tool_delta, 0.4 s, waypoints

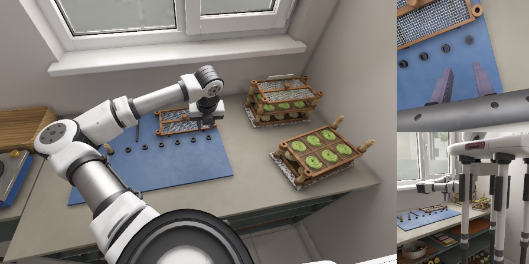R 26 496 441, 0 99 17, 100 -1 8, 34. Base. Head -10 50. Camera 1400, 0 77 64, 100 0 0

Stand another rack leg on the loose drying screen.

R496351510504493477500 B500500500
